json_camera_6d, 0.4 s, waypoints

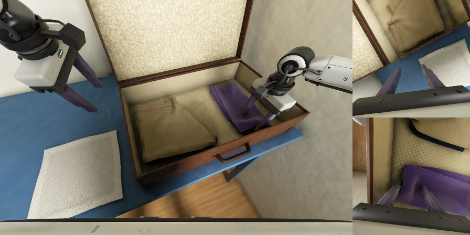R 312 10 557, 1 59 80, -36 -75 56, 71. L -238 -63 391, 0 37 93, 0 93 -37, 71. Base. Head 0 52. Camera 478, 0 -62 -78
{"right": {"position": [0.312, 0.010, 0.557], "rotation": [-0.934, 0.294, -0.201, -0.356, -0.749, 0.559], "gripper": 0.071}, "left": {"position": [-0.238, -0.063, 0.391], "rotation": [1.000, -0.005, -0.003, 0.004, 0.930, -0.367], "gripper": 0.071}, "base": [0.000, 0.000, 0.000], "head": [0.001, 0.900]}

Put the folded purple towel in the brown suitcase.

{"right": {"position": [0.301, -0.053, 0.513], "rotation": [-0.935, 0.297, -0.193, -0.354, -0.807, 0.473], "gripper": 0.071}, "left": {"position": [-0.239, -0.063, 0.392], "rotation": [1.000, -0.005, -0.003, 0.004, 0.930, -0.367], "gripper": 0.071}, "base": [0.000, 0.000, 0.000], "head": [0.000, 0.900]}
